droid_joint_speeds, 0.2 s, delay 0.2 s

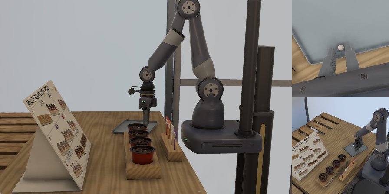R joints 8 22 123 0 35 10, 338 -39 42, 1 0 -100, -31 -95 0, 20. Torso joints 514. Base. Camera 501 1541 447, -10 -98 -18, -100 10 2

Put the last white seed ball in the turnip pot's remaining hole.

[0.00, 0.05, 0.00, 0.00, -0.06, 0.00, 0.82, -0.001, 0.000, 0.000, 0.00]
